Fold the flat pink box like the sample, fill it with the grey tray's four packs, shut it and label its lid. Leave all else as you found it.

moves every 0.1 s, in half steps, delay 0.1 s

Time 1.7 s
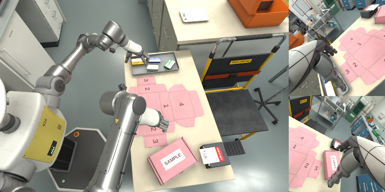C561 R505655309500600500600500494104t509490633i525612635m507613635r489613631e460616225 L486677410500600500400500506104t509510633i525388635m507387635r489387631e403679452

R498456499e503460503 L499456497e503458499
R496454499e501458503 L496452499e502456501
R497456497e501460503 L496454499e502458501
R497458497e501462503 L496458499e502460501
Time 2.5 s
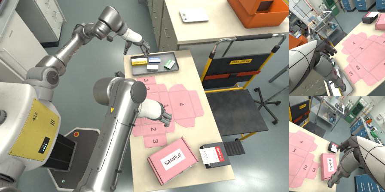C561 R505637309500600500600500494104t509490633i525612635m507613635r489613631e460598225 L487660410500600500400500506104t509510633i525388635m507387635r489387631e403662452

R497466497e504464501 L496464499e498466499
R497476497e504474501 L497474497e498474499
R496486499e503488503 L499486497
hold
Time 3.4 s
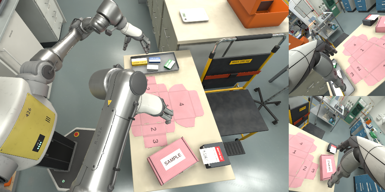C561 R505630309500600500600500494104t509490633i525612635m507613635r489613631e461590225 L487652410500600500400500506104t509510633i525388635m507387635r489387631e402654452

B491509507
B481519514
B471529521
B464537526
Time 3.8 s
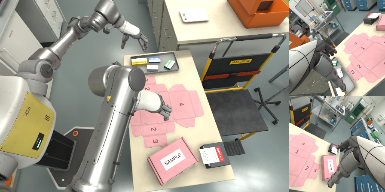C561 R502630314499600500600501496104t509490633i525612635m507613635r489613631e459590231 L482652415499600500400499504104t509510633i525388635m507387635r489387631e395654457

B459541530
L497498501 B456543532
B457542532
B460539529
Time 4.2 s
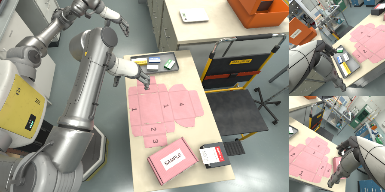C561 R483630346500600499600500505104t509490633i525612635m507613635r489613631e448590258 L454652445500600500400500495104t509510633i525388635m507387635r489387631e365654477

B466534525
B473527520
B483518513
B493507506
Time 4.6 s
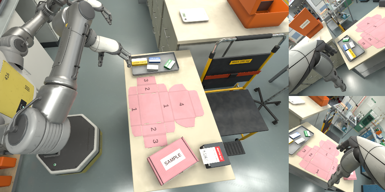C561 R464630371500600499599500512104t509490633i525612635m507613635r489613631e437590280 L428652467500600500401500488104t509510633i525388635m507387635r489387631e338654493

hold
hold
hold
hold
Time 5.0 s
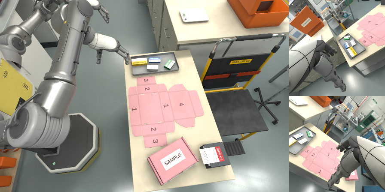C561 R464630372499600500599501513104t509490633i525612635m507613635r489613631e436590283 L426652468500600500401500487104t509510633i525388635m507387635r489387631e335654494

hold
hold
hold
hold
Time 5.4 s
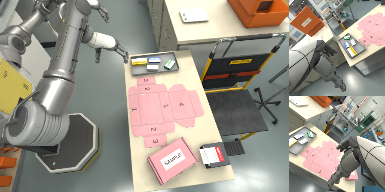C561 R462630374500600499599500513104t509490633i525612635m507613635r489613631e436590283 L425652470500600500401500486104t509510633i525388635m507387635r489387631e334654495

hold
hold
Rt502511503i501508497m500504500r500501500
Rt507543505i502522489m500518497r499509497
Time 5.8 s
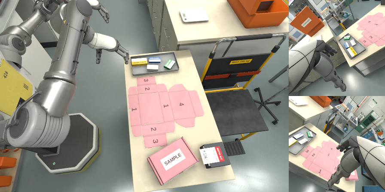C561 R463630373500600500599500513104t509490633i525612635m507613635r489613631e436590283 L425652469500600500401500487104t509510633i525388635m507387635r489387631e335654494

Rt513579494i503534478m499533490r497524490
Rt518593473i503532475m498542479r495529486
Rt515572466i502521482m498529483r494527483
Ri501510490m499515489r495519484
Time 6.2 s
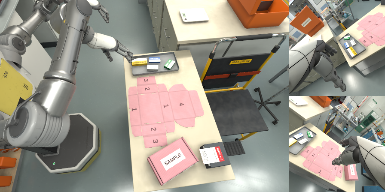C561 R463630373500600500599500513065t521563631i528642618m506646626r486636623e436590283 L425652469500600500401500487104t509510633i525388635m507387635r489387631e335654495

Ri500505495m500507494r498507494
Rt501505494i501502498m500495504r500499501
Rt500499498i502490508m500450523r502471519
Rt498491500i503477517m501396504r505414512
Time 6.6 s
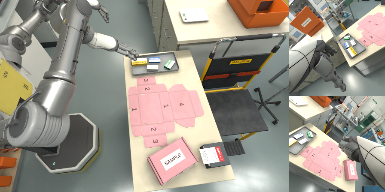C561 R463630373500600500599500513036t530603603i529652609m505658618r482649612e436590283 L425652469500600500401500487104t509510633i525388635m507387635r489387631e335654495

Rt497484500i502473518m501394452r507394468
Rt498485500i501481511m500436433r506424439
Rt499492500i500488506r503474446
Rt499496501
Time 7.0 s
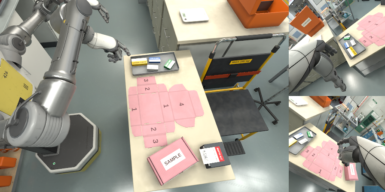C561 R463630373500600500599500513000t528588602i531623629m505543577r489539579e436590283 L425652469500600500401500487104t509510633i525388635m507387635r489387631e335654495

Rt500499500m501501497r500500493
Rt500499499m501500498r500501495
Rt500499500 Lt502489503i501492497m500496500r500499500
Lt507457505i502478489m500482497r499491498
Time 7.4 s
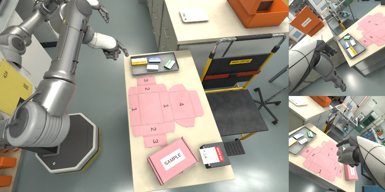C561 R463630373500600500599500513000t527586602i531619631m506544570r489540565e436590283 L425652469500600500401500487104t509510633i525387635m507387635r489387631e335654495

Lt513421494i503466478m499466490r497476490
Rt500499500 Lt518407473i503468475m498458480r495471485
Lt515428466i502478481m498471483r494470480
Lt509462474i501490490m499485488
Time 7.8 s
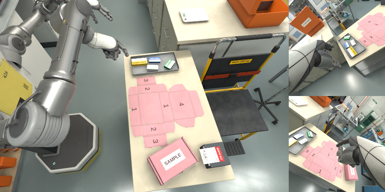C561 R463630373500600500599500513000t527586602i531619631m506544570r490540564e436590283 L425652469500600500401500487065t521437631i528357618m506353626r486364623e335654495

Li500496495m500492492r498492492
Lt501496495i501499499m500504504r499500500
Lt500502499i502510509m500555524r501530519
Lt499507499i503523517m501608503r505586515
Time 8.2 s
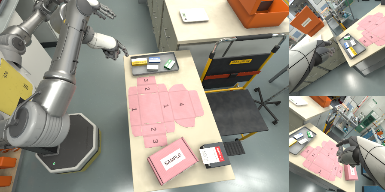C561 R463630373500600500599500513000t527586601i531619631m506543570r490540564e436590283 L425652469500600500401500487037t530398604i529349610m505341617r481348610e335654495

Lt498514499i503522516m501605455r508608471
Lt498513499i502514509m500561437r506576435
Li500512506m500515454
Lt499505500
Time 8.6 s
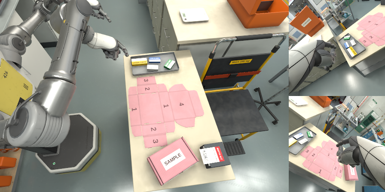C561 R463630373500600500599500513000t527586601i531619631m506543570r490540564e436590283 L425652469500600500401500487000t528411602i532373628m505457580r489461577e334654495

Li499507503m500500494r500499493
hold
R496502500501500503500 Lm500500498
R491508507508500507500
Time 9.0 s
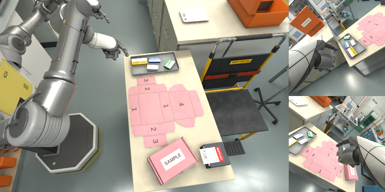C561 R463630373500600500599500513000t527586601i531619631m506543570r490540564e436590283 L425652469500600500401500487000t527414602i531381631m505457571r489459563e335654495

R483514517516502515500e509518499 Lm501500498
R472522528525502524500e511524498
R462526539531506535500e514534497
R454522547541510545500e518544498
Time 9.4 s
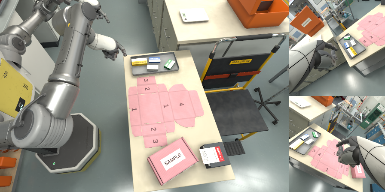C561 R459633378489599510599509513000t527586601i531619631m506543570r490540564e437593282 L425652469500600500401500487000t527414602i531381631m506457571r489459563e334654494

R449514555547514556500e520554493
R447502561554520567500e521562489
R452484563560526578500e522572487
R464462561562534590500e522582483
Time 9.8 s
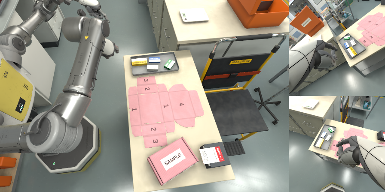C561 R447636392456579543589543512000t527586601i531619631m506543570r490540564e441603281 L425652469500600500401500487000t527414602i531381631m506457571r489459563e335654495

R488442555563544603500e520590486
R522426543563550616500e516594480
R565420525561556628500e512604479
R613428502557560637500e509612478
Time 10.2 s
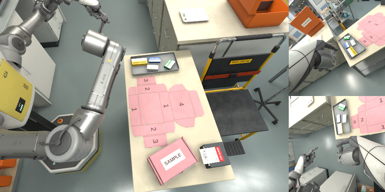C561 R444622406442510581544587521000t527585601i531619631m506543570r490540564e445619277 L425652469500600500401500487000t527414602i531381631m506457571r489459563e335654495

R658452479555564647500e503614480
R696492450552564655500e494618476
R722546422550564662500e488620476
R730604397548564666500e481614476
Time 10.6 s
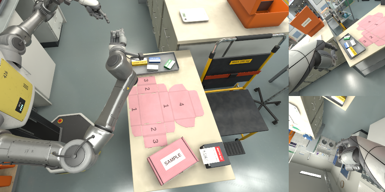C561 R485611401524446581458569559000t527585601i531619631m506543570r490540564e444646271 L425652469500600500401500487000t527414602i531381631m506457571r489459563e334654495

R713646384545562658500e478598479
R684670382541562646500e480576484
R645688384534560635500e483560489
R603710387528556628500
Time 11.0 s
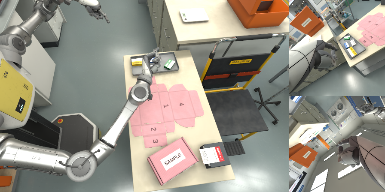C561 R527638379588488547453496588000t527585601i531619631m506543570r490540564e441659267 L425652469500600500401500487000t527414602i531381631m506457571r489459563e334654494

R566706394525554621500
R534680410519548608500e493522502
R510638429511540590500e502502507
R491606445504534579500e507486511
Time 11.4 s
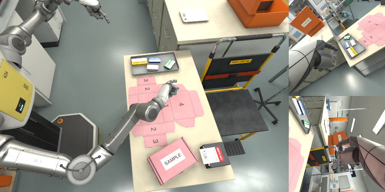C561 R543683357578560518509461591000t527585601i531619631m506543570r490540564e439667265 L425652469500600500401500487000t527414602i531381631m506457571r489459563e334654494

R479584454501528571500e508478512
R469568463502522563500e510482512
R464556471501518554500e509482510
R464544478501514548500e507484511
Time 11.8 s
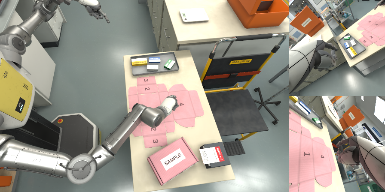C561 R538705347540591508546473585000t527585601i531619631m506543570r490540564e439664265 L425652469500600500401500487000t527414602i531381631m506457571r489459563e334654494

R466530483500510539500e507484511
R468520490501506530500e507488511
R476514491500504523500e503488510
R483508494501504515500
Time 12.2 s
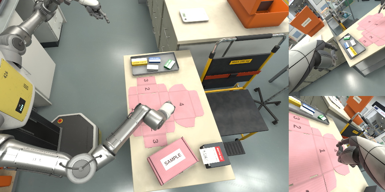C561 R530713343512599507558487580000t527585601i531619631m506543570r490540564e440662265 L425652469500600500401500487000t527414602i531381631m506457571r489459563e334654494

hold
hold
hold
hold
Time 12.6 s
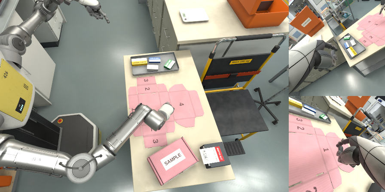C561 R528714343505600507561491579000t527585601i531619631m506543570r490540564e441661266 L425652469500600500401500487000t527414602i531381631m506457571r489459563e334654494

hold
R497496497
R495496496
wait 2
R498548499 L533530470501510498500
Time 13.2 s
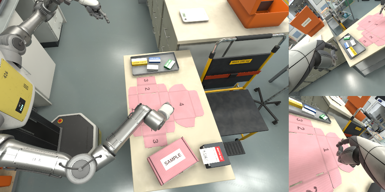C561 R528714342505600507561491579000t527585601i531619631m506543570r490540564e441661265 L425652469500600500401500487000t527414602i531381631m506457571r489459563e334654494

R498596499 L567560442499520497500
R499604497 L585574429499524497500e570538486
R499574497 L587574428500524496500e577550478
R496536499 L583572427500524496500e579556472
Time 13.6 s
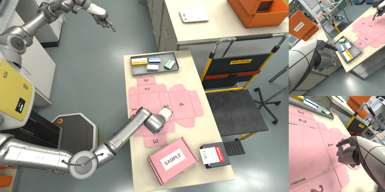C561 R528729343505600507561491579000t527585601i531619631m506543570r490540564e439668270 L437663460500600499400500498000t527414602i531381631m506457571r489459563e343658493

R494508498 L579572427500524496500e577560465
L581572428498522493500
R497498497 L583572429498522493500
L583574427500524496500
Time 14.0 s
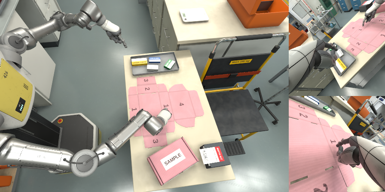C561 R528734343505600507560491579000t527585601i531619631m506543570r490540564e438671271 L457681444502600498401503517000t527414602i531381631m506457571r489459563e363672484

L585574428500524496500
L583574427500524494500
L583572429498524493500
L583572429498524493500
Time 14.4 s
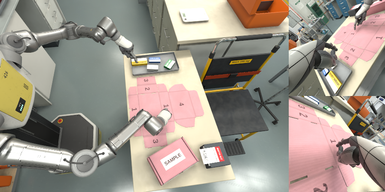C561 R528735342505600507560491579000t527585601i531619631m506543570r490540564e438671271 L473695431503600498405504532000t527414602i531381631m506457571r489459563e374679476

L583574429500524496500
L583574429500524496500
L583572429500522494500
L577572433500522494500
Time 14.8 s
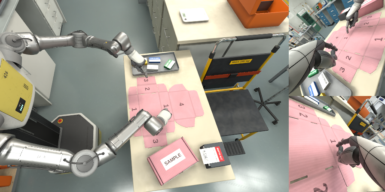C561 R528734342505600507560491579000t527585601i531619631m506543570r490540564e438671271 L491711416504600496412506548000t527414602i531381631m506457571r489459563e388684462

L568572440500520494500
L547578460500514496500
L526580478
L508552490500502496500
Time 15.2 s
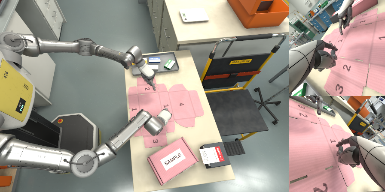C561 R528735342505600507560491579000t527585601i531619631m506543570r490540564e438671271 L505727404506600495420507560000t527414602i531381631m506457571r489459563e399687448

L500518496
L497500501501500498500
hold
R498500499 L498500499
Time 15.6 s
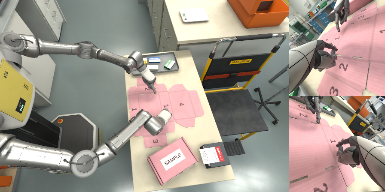C561 R528734342505600507560491579000t527585601i531619631m506543570r490540564e438671271 L507734403507600495421509560000t527414602i531381631m506457571r489459563e400689445

R498510499 L499510497
R496520499 L499522497
R497526497 L499526497
R499524497 L498524499
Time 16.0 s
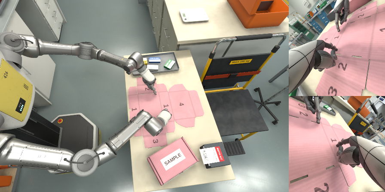C561 R528737342505600507560491579000t527585601i531619631m506543570r490540564e438672272 L507737403507600495421509560000t527414602i531381631m506457571r489459563e400690444

R496516499 L498516499
R494514498 L496516499i500501500
R484512498497500503500 L484514496
R467512496i500497502 L468512494
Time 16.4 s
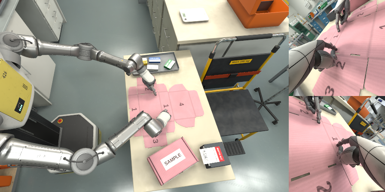C561 R527739342507599509560489579000t527585601i531621630m506543570r490540564e437674272 L506739403509599494421511560000t527414602i530379630m506457571r489459563e398692444

R445510492 L447510488i502505502
R428508488i502493503 L430508486i503506502
R420508487 L421508487i503507502
R421508487i503491504e476514444 L423508488i503507503
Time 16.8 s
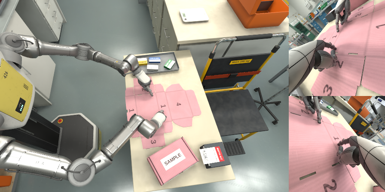C561 R517740340507599508561489579000t527585601i529626628m506543570r490540564e432678258 L496740401509599494421511560000t527414602i530376628m506457571r489459563e388698450

R423508488i503490504 L423508488i502510504
R423508488i503487505 L426508487
R431508489i503485505 L433508490i502509504
R446508490i503485505 L445508492i502509504
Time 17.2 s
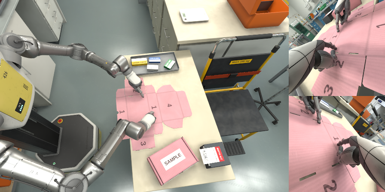C561 R503740338507599509561489579000t527585601i530624629m506543570r490540564e427681248 L482740399509599494421511560000t527414602i531377629m506457571r489459563e379702454

R468510494 L468508494i501510504
R484512496i501487504 Li501512504
L496510500
Li500512504
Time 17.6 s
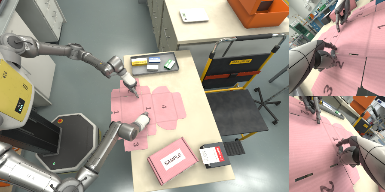C561 R497739337507599509561489579000t527585601i532621630m506543570r490540564e424683244 L476739397509599493421511560000t527414602i532378630m506457571r489459563e374703456

R496510499494494504500i500487504 L496508500i500512504
R506510496490480505500i500486504 L499494497i500513504
R515508493488464504500 L498478493503500503500i500513504
R521506491487454506500 L476466484501494498500
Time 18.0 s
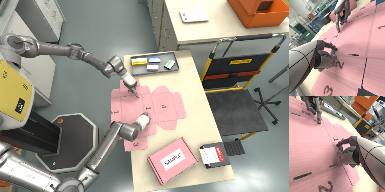C561 R498739337506599509556490582000t527585601i531620630m506543570r490540564e426680244 L476739397509599493421511560000t527414602i532382631m506457571r489459563e375703456

R521506489486452508500i501486504 L446464473497486490500i499501501
R521506491485452505500 L408484461494476481500i499492498
R518504492485456505500 L382506449490470475500i499491497
R509506493488468504500i500485505 L371518440489468472500e335608412
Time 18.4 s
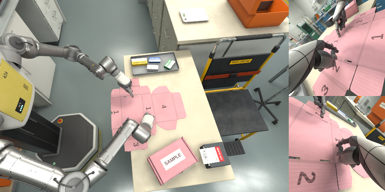C561 R503738336502600505527494596000t527585601i532620630m506543570r490540564e434670251 L465733392516598493416518551000t527414602i531389634m506456571r489459563e365710454

R503508493490482503500 L372520438489468472500i500497499
R498508493 L372520438489466472500
L373520441489466472500
L386528444490470475500
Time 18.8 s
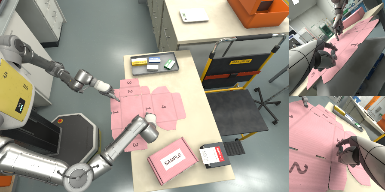C561 R505737335500600503513497599000t527585601i532618631m506543570r490540564e437668258 L439737380538592491412539528000t527414602i531382631m506456571r489459563e327730432

Ri499487504 L410544449493476480500e343484374
L452568458496486488500e418482441
L489586466e482496491
R499512497i499489503 L525574480e535510522
